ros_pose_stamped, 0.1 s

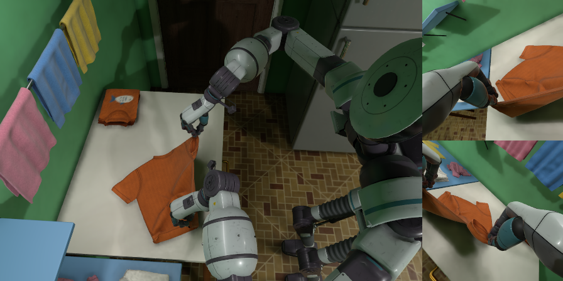R 635 -222 993, 0 1 -100, 96 29 0, 0, tips 19 48 154, 27 61 154, 6 61 155. L 647 101 921, -1 0 -100, -95 -32 1, 0, tips 20 -50 154, 29 -61 154, 5 -63 156. Base. Camera 559 520 1963, 1 -59 -81, -100 -4 1
right_pose: {position: {x: 0.6353, y: -0.2220, z: 0.9931}, orientation: {x: -0.598, y: -0.802, z: -0.001, w: 0.003}}
right_gripper: {position: 0.0000}
right_thumb: {thumb_x: 0.0192, thumb_y: 0.0481, thumb_z: 0.1536}
right_index: {index_x: 0.0272, index_y: 0.0614, index_z: 0.1543}
right_middle: {middle_x: 0.0062, middle_y: 0.0610, middle_z: 0.1550}
left_pose: {position: {x: 0.6465, y: 0.1006, z: 0.9208}, orientation: {x: 0.813, y: -0.582, z: -0.005, w: 0.005}}
left_gripper: {position: 0.0000}
left_thumb: {thumb_x: 0.0201, thumb_y: -0.0497, thumb_z: 0.1540}
left_index: {index_x: 0.0294, index_y: -0.0608, index_z: 0.1543}
left_middle: {middle_x: 0.0051, middle_y: -0.0628, middle_z: 0.1559}
base: {forward: 0.0000, left: 0.0000, turn_left: 0.000}

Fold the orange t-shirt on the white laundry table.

right_pose: {position: {x: 0.6352, y: -0.2220, z: 0.9932}, orientation: {x: -0.598, y: -0.802, z: -0.001, w: 0.003}}
right_thumb: {thumb_x: 0.0246, thumb_y: 0.0778, thumb_z: 0.1417}
right_index: {index_x: 0.0289, index_y: 0.0423, index_z: 0.1461}
right_middle: {middle_x: 0.0068, middle_y: 0.0517, middle_z: 0.1500}
left_pose: {position: {x: 0.6463, y: 0.1006, z: 0.9205}, orientation: {x: 0.813, y: -0.582, z: -0.006, w: 0.005}}
left_thumb: {thumb_x: 0.0229, thumb_y: -0.0655, thumb_z: 0.1488}
left_index: {index_x: 0.0288, index_y: -0.0522, index_z: 0.1514}
left_middle: {middle_x: 0.0064, middle_y: -0.0560, middle_z: 0.1528}
base: {forward: 0.0001, left: -0.0001, turn_left: 0.000}
